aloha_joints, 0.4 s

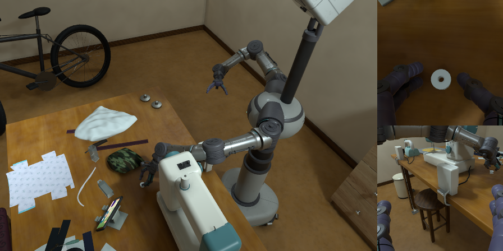R joints 117 53 40 104 23 -62 -34, 299 -87 184, -20 98 -7, 98 20 3, 83, tips 0 -50 96, 8 49 97, -8 49 97. L joints 89 44 62 53 59 57 -14, 476 441 31, 35 60 -72, 75 -64 -16, 29, tips 0 20 96, 8 -20 97, -8 -20 97. Torso joints 226. Camera 123 1013 1060, 19 -67 -72, -95 -32 5
[1.559, 0.769, 1.081, 0.929, 1.030, 0.994, -0.248, 0.35, 0.000, 0.020, 0.096, 0.008, -0.020, 0.097, -0.008, -0.020, 0.097, 2.042, 0.920, 0.704, 1.819, 0.400, -1.080, -0.587, 1.00, 0.000, -0.050, 0.096, 0.008, 0.049, 0.097, -0.008, 0.049, 0.097, 0.226]

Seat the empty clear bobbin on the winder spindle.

[1.512, 0.739, 1.082, 0.855, 1.042, 0.948, -0.258, 0.34, 0.000, 0.020, 0.096, 0.008, -0.019, 0.097, -0.008, -0.019, 0.097, 2.042, 0.920, 0.704, 1.820, 0.400, -1.080, -0.587, 1.00, 0.000, -0.050, 0.096, 0.008, 0.049, 0.097, -0.008, 0.049, 0.097, 0.227]
